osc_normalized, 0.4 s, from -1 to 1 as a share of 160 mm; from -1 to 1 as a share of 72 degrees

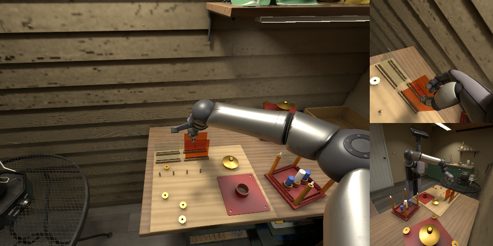R 603 -41 166, 0 0 -100, 99 12 0, 17, tips 13 24 105, 18 54 105, 4 54 106, -11 55 102. Base. Camera 138 -4 594, 79 -2 -61, -2 -100 0

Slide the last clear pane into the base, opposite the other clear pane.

[0.057, 0.453, -0.065, -0.002, 0.005, -0.027, 0.59, 0.000, 0.000, 0.000, 0.000, 0.000, 0.000, 0.000, 0.000, 0.000, 0.000, 0.000, 0.000, 0.000, 0.000, 0.000]
